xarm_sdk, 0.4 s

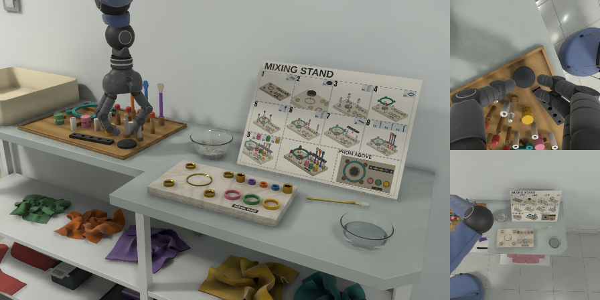R 716 -63 62, -1 -1 -100, -98 18 1, 38, tips 0 -30 170, 15 31 169, -15 31 169. Base. Camera 134 -1137 518, 62 68 -40, 75 -66 3
arm.set_servo_cartesian([715.9, -62.9, 62.4, 179.6, -0.5, -100.2])
arm.set_gripper_position(211)
arm.move_thumb(0.0, -29.5, 169.7)
arm.move_index(15.2, 30.9, 168.7)
arm.move_middle(-15.2, 30.9, 168.7)
base.move(0.0, 0.0, 0.0)

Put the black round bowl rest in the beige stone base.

arm.set_servo_cartesian([716.0, -62.6, 33.6, 179.9, -0.2, -100.2])
arm.set_gripper_position(342)
arm.move_thumb(0.0, -42.5, 169.7)
arm.move_index(15.2, 41.2, 170.3)
arm.move_middle(-15.2, 41.2, 170.3)
base.move(0.0, 0.2, 0.0)
